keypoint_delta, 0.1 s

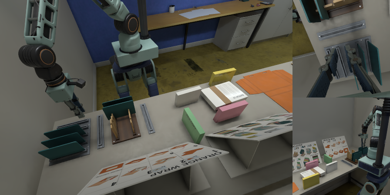R -340 459 360, 1 100 0, 26 0 -97, 21. Base. Camera 638, -6 73 68, 100 8 0

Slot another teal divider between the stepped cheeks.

R453509479499500498499500498 B500500500
